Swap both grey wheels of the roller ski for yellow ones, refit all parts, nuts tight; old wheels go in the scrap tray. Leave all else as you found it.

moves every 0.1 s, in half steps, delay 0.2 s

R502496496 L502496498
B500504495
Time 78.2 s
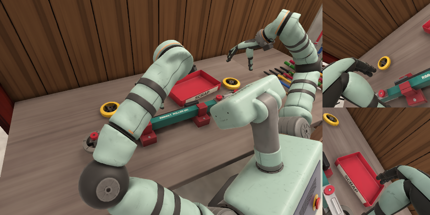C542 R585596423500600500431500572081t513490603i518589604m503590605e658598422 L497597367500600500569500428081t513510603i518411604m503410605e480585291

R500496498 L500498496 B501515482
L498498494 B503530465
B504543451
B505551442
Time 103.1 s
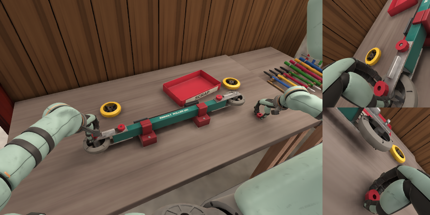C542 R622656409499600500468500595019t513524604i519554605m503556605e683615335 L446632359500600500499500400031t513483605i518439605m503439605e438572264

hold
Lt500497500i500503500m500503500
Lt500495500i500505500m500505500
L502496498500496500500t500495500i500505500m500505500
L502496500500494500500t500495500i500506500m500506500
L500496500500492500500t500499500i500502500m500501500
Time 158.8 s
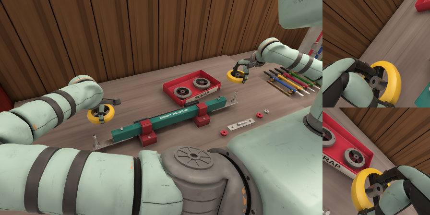C542 R597623433500600500468500595055t513506605i517573606m504574605e671595378 L450622367500600499528499404055t513495605i517428605m504427605e441559273

Li502513499m498508499 B475517500
B488507500
L505500516
hold
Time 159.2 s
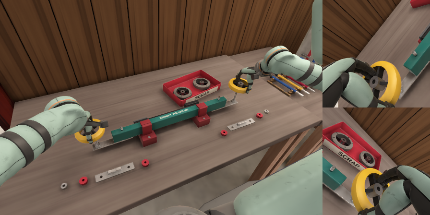C542 R594621418500600501468499595056t513506605i517573605m504574606e668596365 L447622352500600500528500404055t513495605i518428605m504427605e438559261

hold
hold
hold
hold
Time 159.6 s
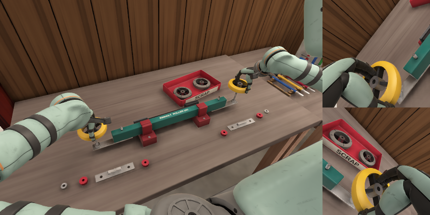C542 R595623421500600500468500595056t512506605i517573605m504575606e668596366 L448623355500600499528499404055t513495605i518428605m504427605e439559261

R500498500
hold
hold
R502500500500500498500 L502500502
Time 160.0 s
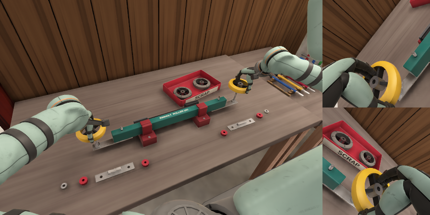C542 R595623420500600500468500595056t512506605i517573605m504575606e668596366 L447623354500600499528499404055t513495605i518428605m504427605e439559261

R502506502 L502506506
R500510502502500496500 L502510504500500502500
R500510500502500496500 L502512502
L502506500
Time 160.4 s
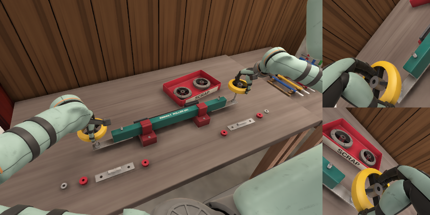C542 R595625421502600500468500595056t512506605i517573605m504575606e667597366 L448624355499600499528499404055t513495605i518428605m504427605e438560263

R502498498
hold
hold
hold
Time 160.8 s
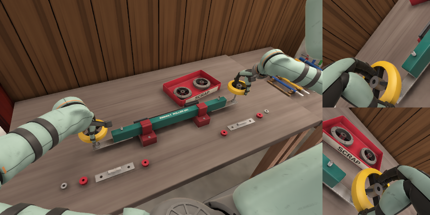C542 R595626421503600500468500595056t512506605i517573605m504575606e667597366 L448626356499600499528499404055t513495605i518428605m504427605e438561263

hold
R498502498 L498504498
R498508498500498498500 L498510496498500500500
R498508500 L500508496
R500506500500500500500 L500506498
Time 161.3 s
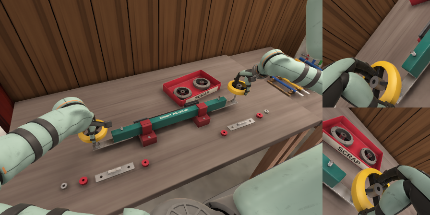C542 R595627421503600500467501595056t512506605i517573605m504575606e666598366 L447627355499600499528499404055t513495605i518428605m504427605e438562264

R502504498 L500504498
R502504496 L502504498
hold
R502498498 L500498498
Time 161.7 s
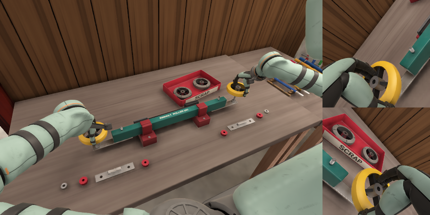C542 R594629421504600500467501594056t512506605i517573605m504575606e666599366 L447629355499600498528498404055t513495605i518428605m504427605e438562264

hold
hold
R500500498 L502500498
R500506498 L502506498
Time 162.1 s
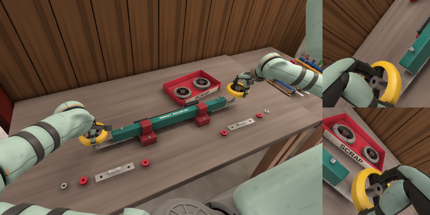C542 R595629421503600500467501594056t512506605i517573605m504575606e666599365 L447630355499600498528498404055t513495605i518428605m504427605e438563264

R502508498 L502508498
R502506498 L502506498
R500506498 L502506498
R500504498 L500504498
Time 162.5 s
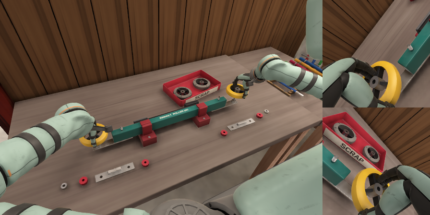C542 R595631421504600500467501594056t512506605i517573605m504575606e666600365 L447632355499600498528498404055t513495605i518428605m504427605e438564265

R502500498 L500500498
L502498498
hold
Rt502520498
